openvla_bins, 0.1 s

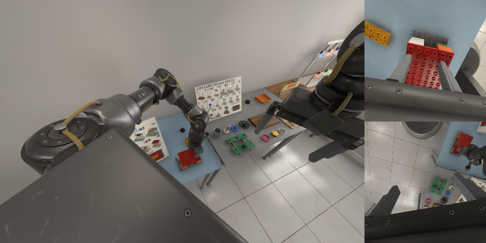R 247 48 293, 0 64 77, -78 -48 40, 110. L 75 192 770, 0 64 77, 37 71 -59, 54. Base. Camera 806, 0 -64 -77

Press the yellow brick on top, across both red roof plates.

128 128 128 128 128 128 255 127 122 126 128 128 128 125 128 128 128
